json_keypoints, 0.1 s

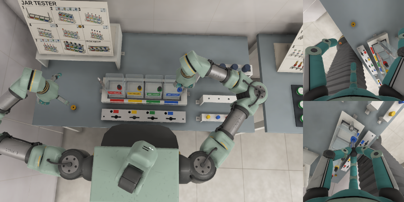R 420 -188 277, -1 0 -100, -100 0 1, 12, tips 0 -14 146, 13 7 146, -12 7 147. L 329 390 300, 0 0 -100, 100 0 0, 124, tips 0 106 132, 45 -26 147, -45 -26 147. Base. Camera 80 -44 1283, 24 0 -97, 3 -100 0
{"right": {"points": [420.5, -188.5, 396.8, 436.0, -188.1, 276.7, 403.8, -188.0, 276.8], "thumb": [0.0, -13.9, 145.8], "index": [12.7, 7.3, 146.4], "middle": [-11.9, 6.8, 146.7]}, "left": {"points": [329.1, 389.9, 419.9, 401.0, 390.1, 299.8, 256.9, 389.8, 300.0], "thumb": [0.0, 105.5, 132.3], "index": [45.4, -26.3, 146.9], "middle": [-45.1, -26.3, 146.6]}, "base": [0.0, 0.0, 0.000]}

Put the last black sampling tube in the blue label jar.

{"right": {"points": [420.5, -188.1, 388.7, 430.2, -187.8, 268.7, 409.6, -187.7, 268.8], "thumb": [0.0, -2.8, 140.4], "index": [-3.8, -1.5, 136.4], "middle": [6.0, -0.5, 136.7]}, "left": {"points": [329.0, 389.9, 419.9, 401.0, 390.0, 299.9, 256.7, 389.7, 300.0], "thumb": [0.0, 105.6, 132.3], "index": [45.2, -25.9, 146.8], "middle": [-45.2, -26.1, 146.4]}, "base": [0.0, -0.1, 0.000]}
